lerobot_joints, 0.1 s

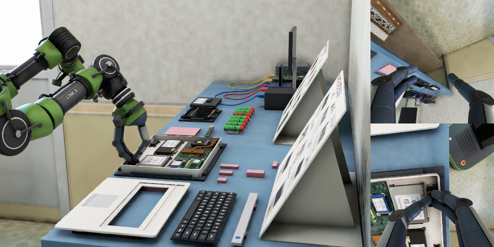R joints -41 9 100 -38 -93 -117, 471 24 38, 0 -1 -100, -86 50 -1, 0, tips 0 -10 145, 12 7 146, -12 7 146. L joints 15 -14 134 -48 -91 -84, 415 419 137, 49 28 -83, -40 91 8, 59, tips 0 39 146, 12 -37 147, -12 -37 147. Torso joints 630. Base. Camera 222 -1399 503, 26 93 -26, 96 -28 -3
{"right_j1.pos": -40.7, "right_j2.pos": 9.1, "right_j3.pos": 99.6, "right_j4.pos": -38.1, "right_j5.pos": -92.7, "right_j6.pos": -116.5, "right_grip.pos": 0, "right_thumb_x.pos": 0.0, "right_thumb_y.pos": -9.7, "right_thumb_z.pos": 144.9, "right_index_x.pos": 11.5, "right_index_y.pos": 6.9, "right_index_z.pos": 145.8, "right_middle_x.pos": -11.5, "right_middle_y.pos": 6.8, "right_middle_z.pos": 145.8, "left_j1.pos": 15.4, "left_j2.pos": -13.7, "left_j3.pos": 133.8, "left_j4.pos": -48.1, "left_j5.pos": -90.5, "left_j6.pos": -84.3, "left_grip.pos": 47, "left_thumb_x.pos": 0.0, "left_thumb_y.pos": 39.0, "left_thumb_z.pos": 145.5, "left_index_x.pos": 11.5, "left_index_y.pos": -37.1, "left_index_z.pos": 146.9, "left_middle_x.pos": -11.5, "left_middle_y.pos": -37.1, "left_middle_z.pos": 146.9, "t1.pos": 629.6, "forward.pos": 0.0, "left.pos": 0.0, "turn_left.pos": 0.0}

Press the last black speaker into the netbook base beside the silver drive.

{"right_j1.pos": -40.6, "right_j2.pos": 9.4, "right_j3.pos": 100.5, "right_j4.pos": -38.1, "right_j5.pos": -93.7, "right_j6.pos": -117.5, "right_grip.pos": 0, "right_thumb_x.pos": 0.0, "right_thumb_y.pos": -6.4, "right_thumb_z.pos": 144.0, "right_index_x.pos": 11.5, "right_index_y.pos": 3.6, "right_index_z.pos": 145.4, "right_middle_x.pos": -11.5, "right_middle_y.pos": 4.0, "right_middle_z.pos": 145.3, "left_j1.pos": 15.4, "left_j2.pos": -13.7, "left_j3.pos": 133.8, "left_j4.pos": -48.1, "left_j5.pos": -90.5, "left_j6.pos": -84.3, "left_grip.pos": 47, "left_thumb_x.pos": 0.0, "left_thumb_y.pos": 39.7, "left_thumb_z.pos": 145.4, "left_index_x.pos": 11.5, "left_index_y.pos": -37.5, "left_index_z.pos": 146.9, "left_middle_x.pos": -11.5, "left_middle_y.pos": -37.5, "left_middle_z.pos": 146.9, "t1.pos": 629.5, "forward.pos": 0.0, "left.pos": 0.0, "turn_left.pos": 0.0}
